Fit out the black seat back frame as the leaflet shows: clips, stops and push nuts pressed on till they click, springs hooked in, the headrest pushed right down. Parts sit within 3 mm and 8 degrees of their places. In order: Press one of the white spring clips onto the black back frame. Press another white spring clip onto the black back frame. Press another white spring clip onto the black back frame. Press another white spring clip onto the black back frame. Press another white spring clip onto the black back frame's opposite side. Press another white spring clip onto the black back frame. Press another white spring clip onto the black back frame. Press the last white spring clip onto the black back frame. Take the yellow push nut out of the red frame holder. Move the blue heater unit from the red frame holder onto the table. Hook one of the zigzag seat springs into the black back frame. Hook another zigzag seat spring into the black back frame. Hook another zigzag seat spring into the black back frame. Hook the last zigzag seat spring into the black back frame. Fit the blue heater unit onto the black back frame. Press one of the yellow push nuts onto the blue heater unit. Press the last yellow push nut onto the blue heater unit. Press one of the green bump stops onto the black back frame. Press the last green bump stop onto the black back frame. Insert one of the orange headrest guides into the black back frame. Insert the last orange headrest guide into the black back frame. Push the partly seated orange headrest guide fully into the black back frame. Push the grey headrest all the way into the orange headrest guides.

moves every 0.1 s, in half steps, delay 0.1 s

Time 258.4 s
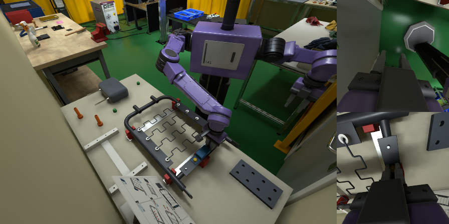C547 R546669347500600500567500426015e496592411 L636629373500600500432500574040e700600420

hold
hold
R500510500
R500504500
R500500500
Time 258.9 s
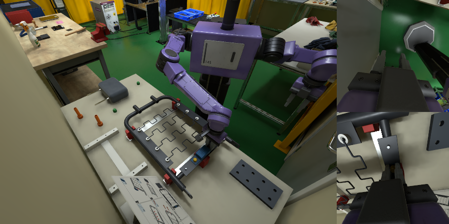C547 R546669347500600500567500426015e496591411 L636629373500600500432500574040e700600420

R500498500
hold
hold
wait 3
R500500500500500500525
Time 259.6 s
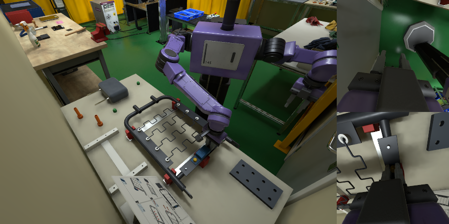C547 R546669347500600500567500426015e496591411 L636629372500600500432500574040e700600420

hold
hold
hold
R500498500
